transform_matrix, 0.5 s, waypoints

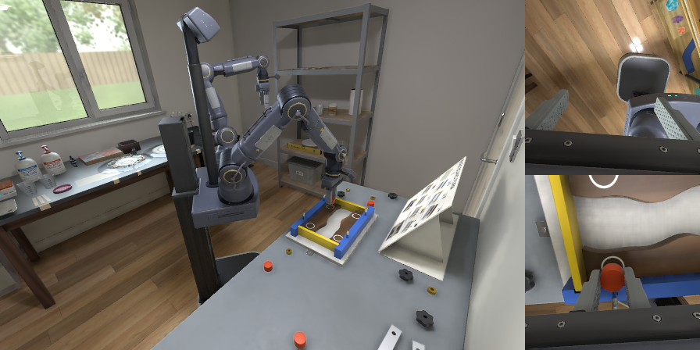R 470 -240 74, 0 0 -100, -81 -59 0, 28. L 310 319 414, 0 0 -100, 0 -100 0, 110. Base. Camera 20 -1053 653, 16 88 -44, 98 -21 -6
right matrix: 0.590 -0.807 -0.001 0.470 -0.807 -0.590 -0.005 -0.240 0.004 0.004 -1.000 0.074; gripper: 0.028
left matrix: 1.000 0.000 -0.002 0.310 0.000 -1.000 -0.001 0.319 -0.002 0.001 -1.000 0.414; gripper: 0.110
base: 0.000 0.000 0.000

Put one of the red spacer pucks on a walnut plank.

right matrix: 0.590 -0.807 -0.001 0.470 -0.807 -0.590 -0.005 -0.240 0.004 0.003 -1.000 0.052; gripper: 0.043
left matrix: 1.000 0.000 -0.001 0.311 0.000 -1.000 -0.001 0.320 -0.001 0.001 -1.000 0.414
